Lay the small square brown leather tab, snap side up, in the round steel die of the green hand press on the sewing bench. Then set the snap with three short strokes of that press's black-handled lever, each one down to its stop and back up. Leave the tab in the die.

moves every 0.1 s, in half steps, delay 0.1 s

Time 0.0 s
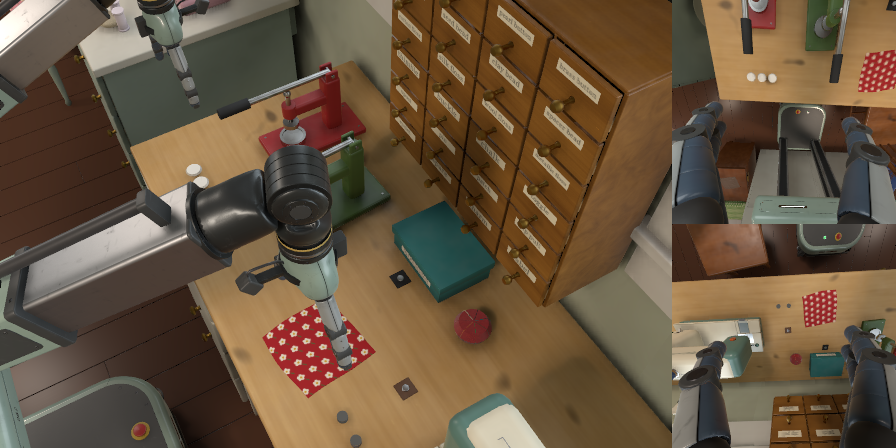C554 R483688355500600500453500588126t500425646i512574647m488574647e460638352 L419703485500600500547500412126t500575645i512426647m488426647e399650472

R500498500 L500498500
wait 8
R500502500t500501500i500499500m500499500
R505514503501500498500t500512500i500488500m500488500
R512532507505498496500
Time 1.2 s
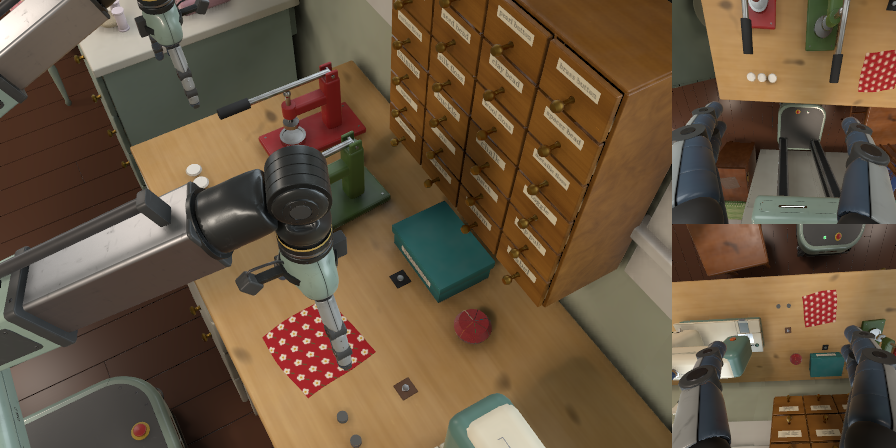C554 R483689355500600500453500588126t500426646i512573647m488573647e460638352 L419703485500600500547500412126t500575645i512426647m488426647e399650472

R523562512508498493500t500511499i500489499m500489499
R532588517512496491500t500507499i500490499m500490499
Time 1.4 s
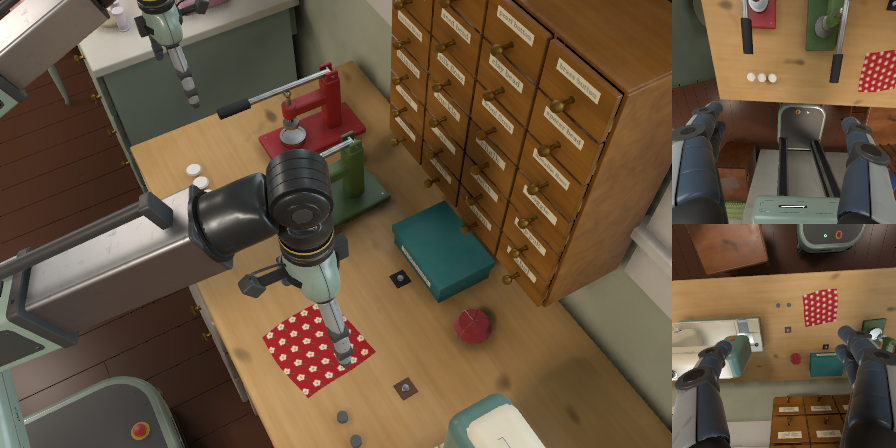C554 R484692356502600502453499588110t500436646i512563647m488563647e461642352 L419703485500600500547500412126t500575645i512426647m488426647e399650472

R536606522515496490500t500506500i500489500m500489500
R538612523516496488500t500506500i500488500m500488500
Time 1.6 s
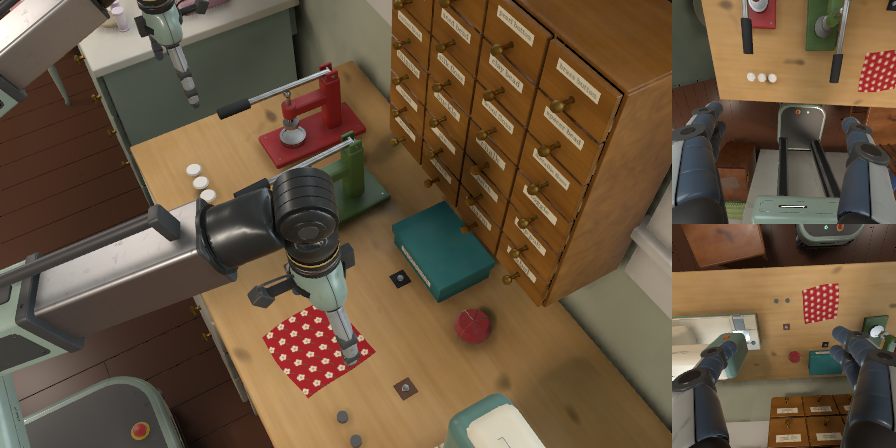C554 R487698357503600504452498588103t500439645i512559647m488559647e461646352 L419703485500600500547500412126t500575645i512426647m488426647e399650472

R537612524517498489500t500506500i500488499m500488499
R537614524516498488500t500507500i500488495m500488495
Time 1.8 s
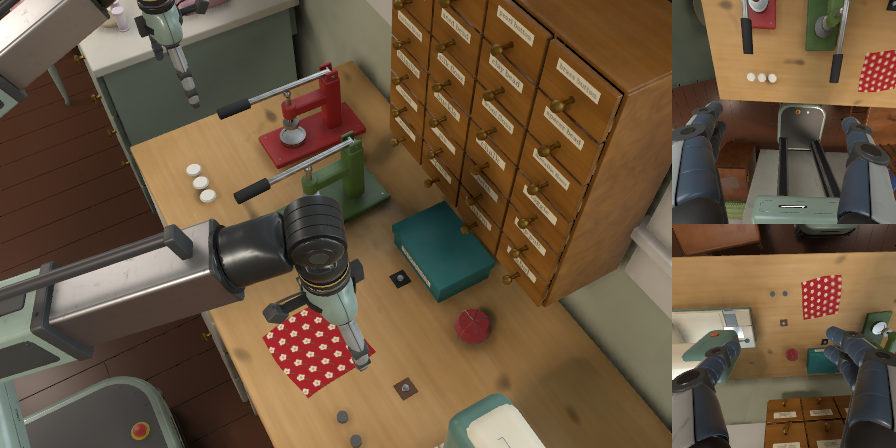C554 R491711360507599510450495587090t500443646i512550647m488550647e463659351 L419703485500600500547500412126t500575645i512426647m488426647e399650472

R535614523516498488500t500508500i500488490m500488490
R536614522516498488500t500509500i500487485m500487485
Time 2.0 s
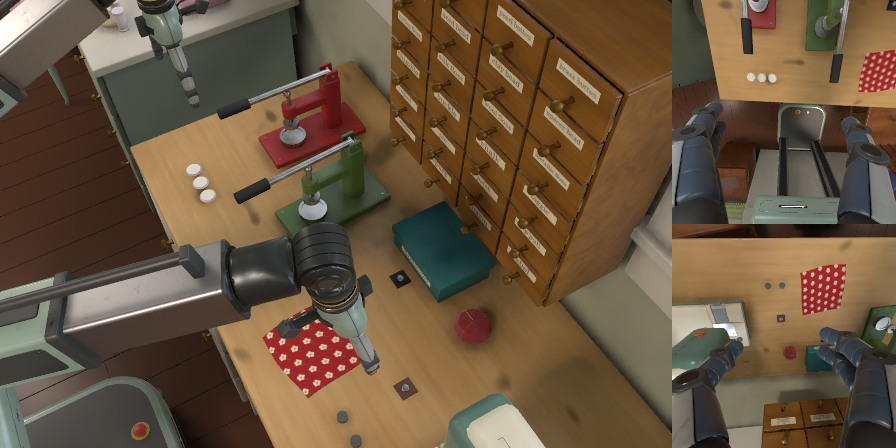C554 R494721362510598515450492586078t500447646i512542644m488542644e464668350 L419703485500600500547500412126t500575645i512426647m488426647e399650472

R536614522516500488500t500509497i500489489m500489489
R538614523514500487500t500509492i500495493m500495493
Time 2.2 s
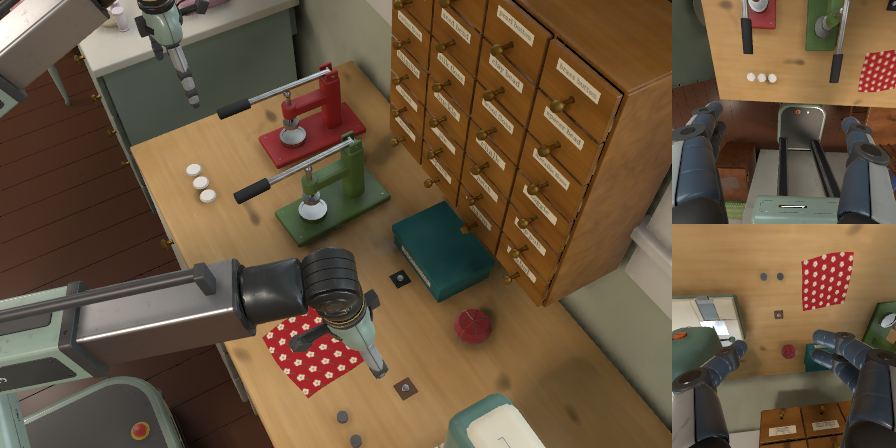C554 R498731364513597520449490585064t500453646i512533635m488533635e465678350 L419703485500600500547500412126t500575645i512426647m488426647e399650472

R537614524514498487500t500509490i500497498m500497498
R537612524514498487500t500512486i500497499m500497499
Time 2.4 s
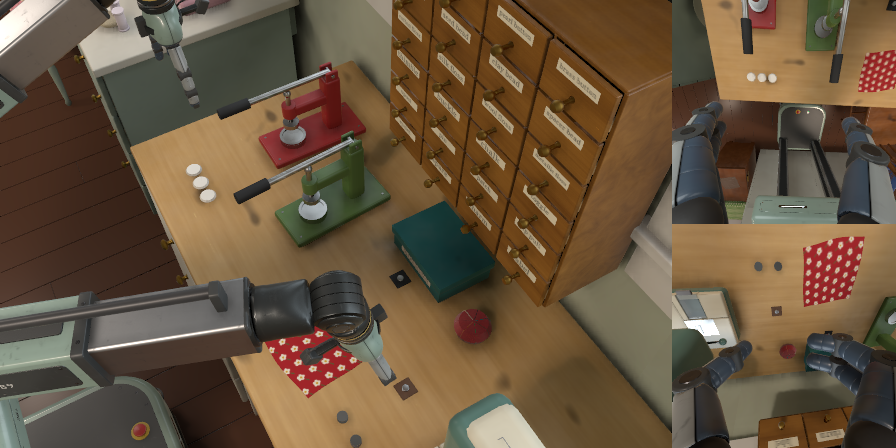C554 R500739366516596523449488585056t500457643i512530631m488530631e466682350 L419703485500600500547500412126t500575645i512426647m488426647e399650472

R537610524515498485500t500511490
R537608524513498484500t500506498
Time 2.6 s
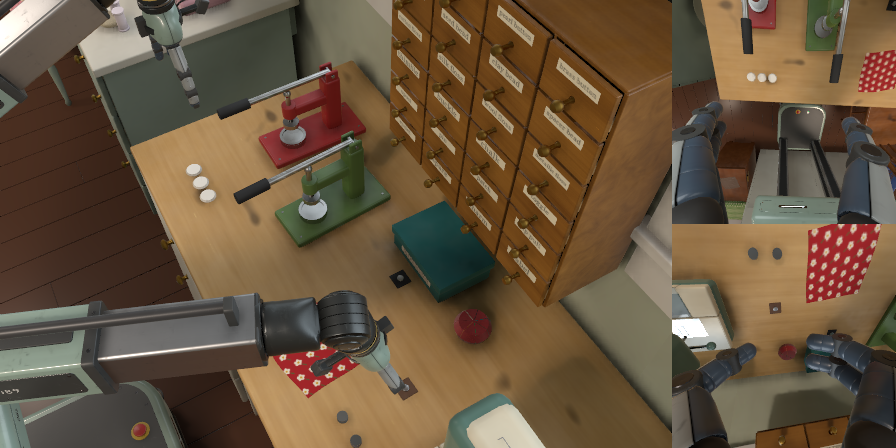C554 R505752369520594528447486584045t500466633i512529631m488529631e468696349 L419703485500600500547500412126t500575645i512426647m488426647e399650472

R534606525513500484500t500503503i500493498m500493498
R532606524513500484500t500497501i500499500m500499500
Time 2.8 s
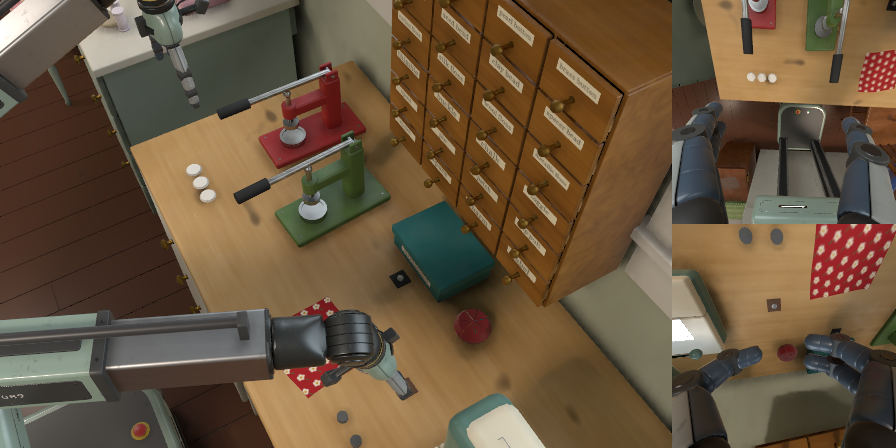C554 R508761371524592532446485583040t500470631i512527630m488527630e469706349 L419703485500600500547500412126t500575645i512426647m488426647e399650472

R529604522511502483500t500500497
R526598519510502485500t500501497i500503501m500503501
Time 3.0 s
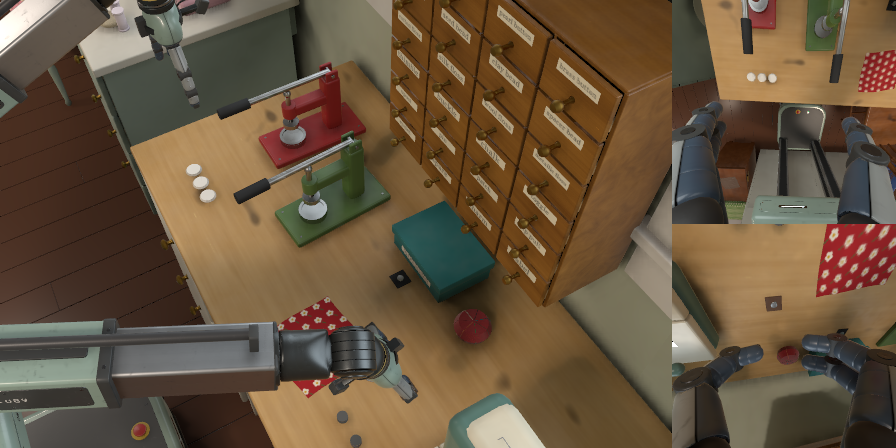C554 R510769373527590535446485583037t500470633i512524630m488524630e469710349 L419703485500600500547500412126t500575645i512426647m488426647e399650472

R520578513507502488500t500502498
R516554509505502491500t500502499
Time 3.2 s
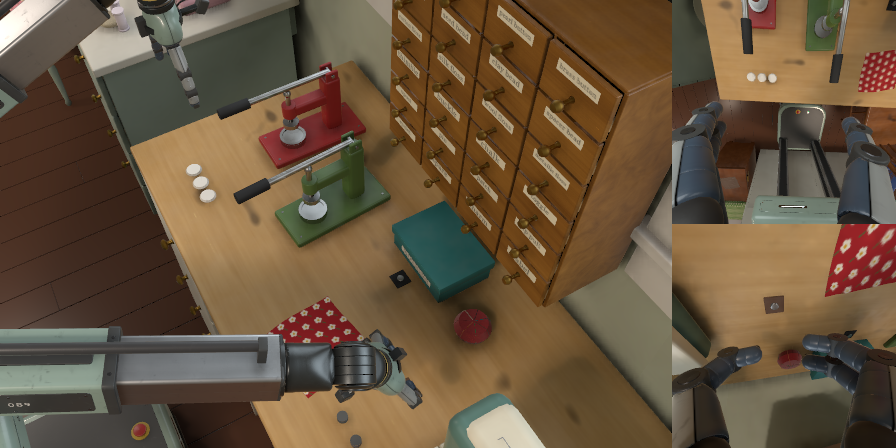C554 R514780375532587538445484582039t500470630i512526630m488526630e470723350 L419703485500600500547500412126t500575645i512426647m488426647e399650472

R507528504
Rt500501500
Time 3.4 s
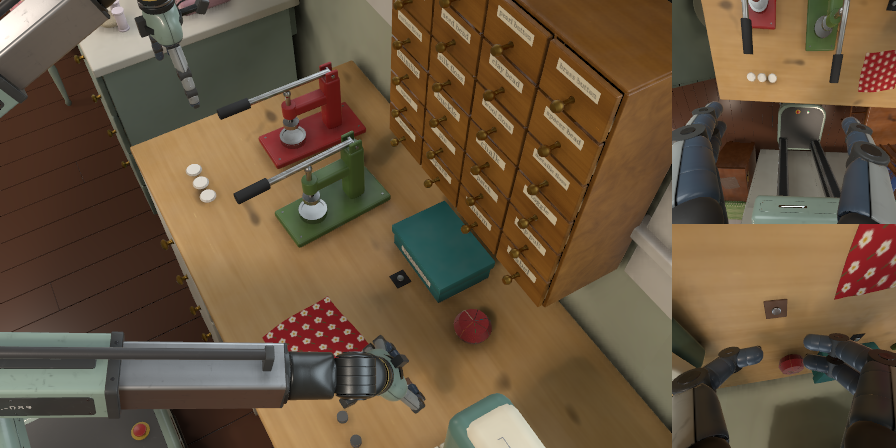C554 R515783375534586539445485582039t500471630i512527631m488527631e470725350 L419703485500600500547500412126t500575645i512426647m488426647e399650472

R499500502501500498500
hold
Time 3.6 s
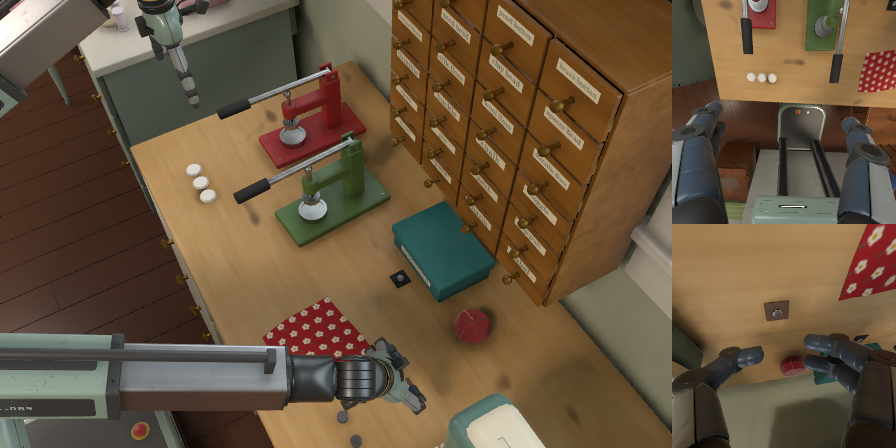C554 R515785376535585539446485582039t500471629i512527631m488527631e469727350 L419703485500600500547500412126t500575645i512426647m488426647e399650472

R500498500
R500500500
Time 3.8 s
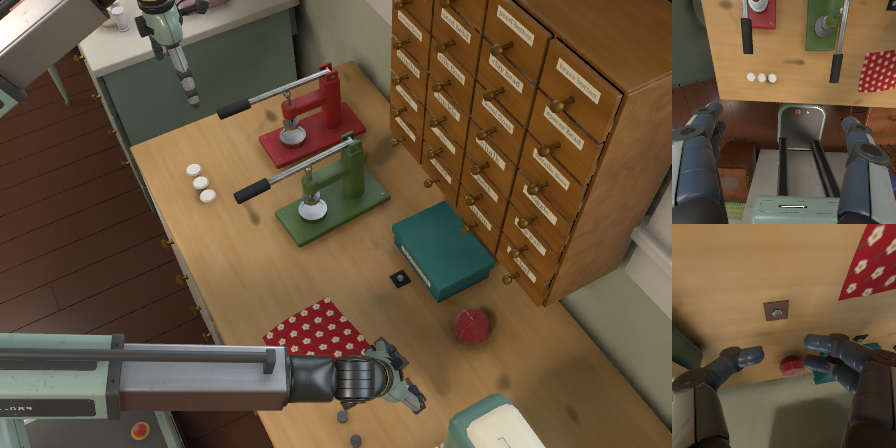C554 R515785376536585539445485582038t500472630i512527631m488527631e469727350 L419703485500600500547500412126t500575645i512426647m488426647e399650472

R502512501
R504528505
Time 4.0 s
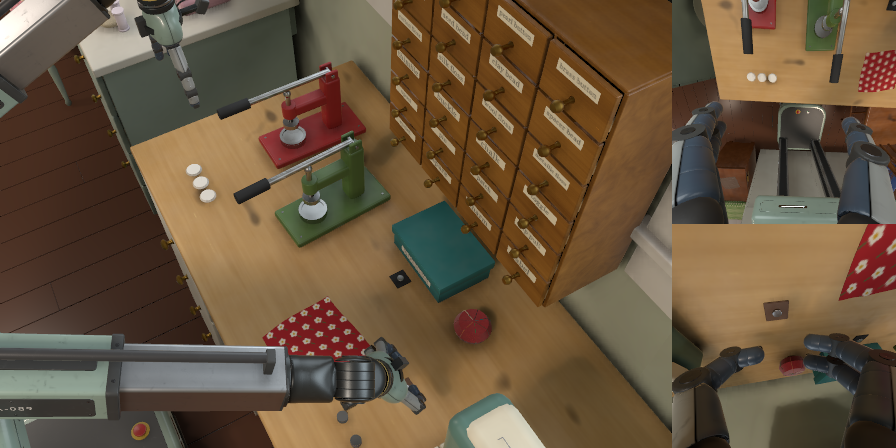C554 R515785376536585539445485582038t500472630i512527631m488527631e469727350 L419703485500600500547500412126t500575645i512426647m488426647e399650472

R510548507
R513562509500502500500
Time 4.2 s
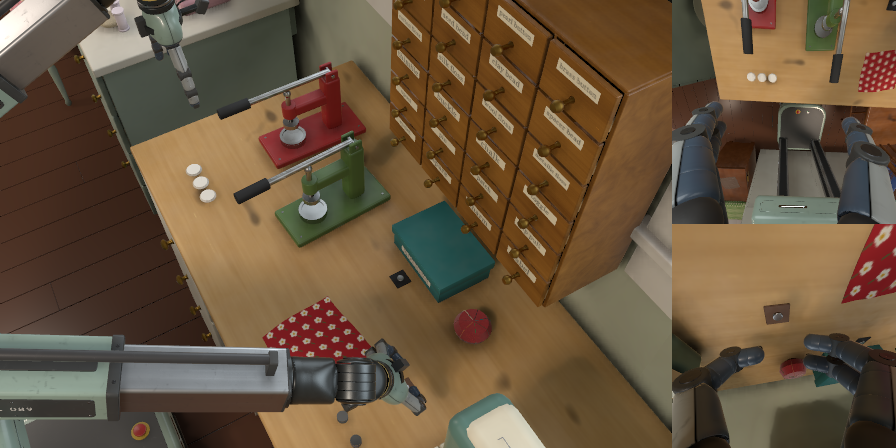C554 R516789376536585539445485582038t500472630i512527631m488527631e470730350 L419703485500600500547500412126t500575645i512426647m488426647e399650472

R510562507
R506552506
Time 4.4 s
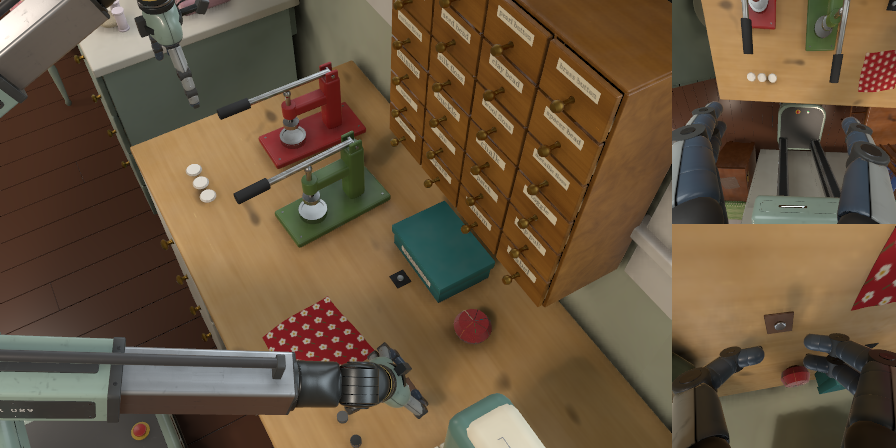C554 R517794377536585539446485583038t500472630i512527631m488527631e471733351 L419703485500600500547500412126t500575645i512426647m488426647e399650472

R501536503
R500522500
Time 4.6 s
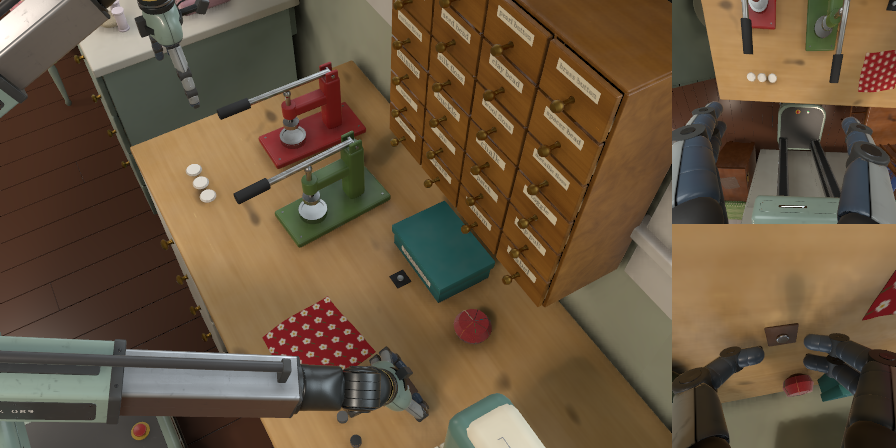C554 R518799377536585539446485583038t500472630i512527631m488527631e472739351 L419703485500600500547500412126t500575645i512426647m488426647e399650472

R498512499
hold
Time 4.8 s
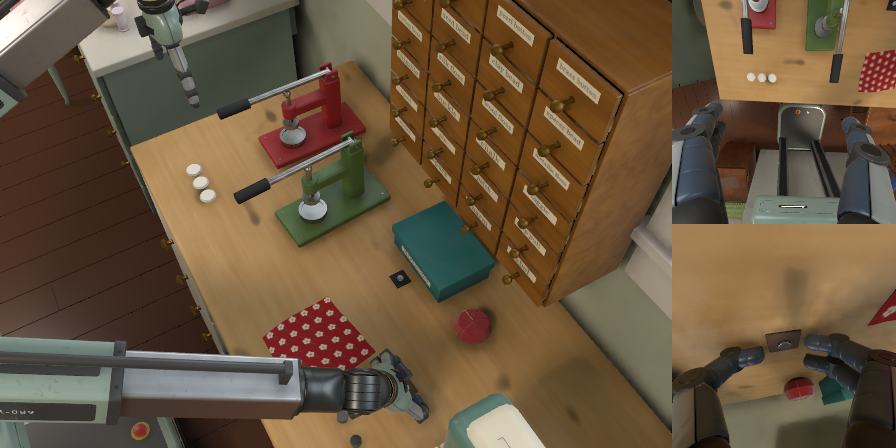C554 R518800377536585539446485583038t500472629i512527631m488527631e472740351 L419703485500600500547500412126t500575645i512426647m488426647e399650472

R497506501
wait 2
Rt500504501i500495500m500495500
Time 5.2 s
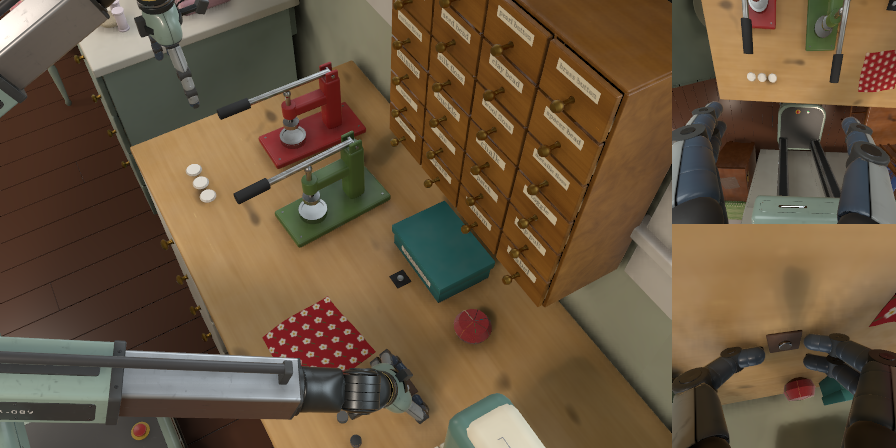C554 R518800377537585539446486583037t500473628i512527631m488527631e472740351 L419703485500600500547500412126t500575645i512426647m488426647e399650472

hold
Ri500495500m500495500
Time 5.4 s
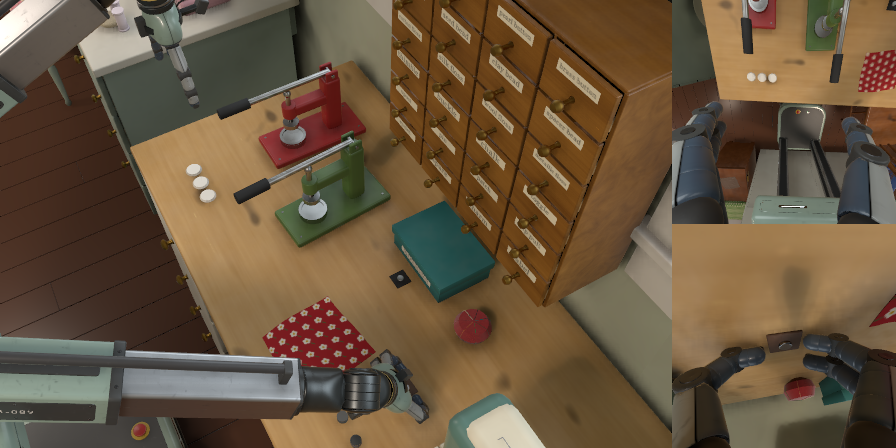C554 R518800377537585539446486583033t500475629i512525630m488524631e472740351 L419703485500600500547500412126t500575645i512426647m488426647e399650472

Ri500495500m500495500
Rt500502501i500495500m500495500
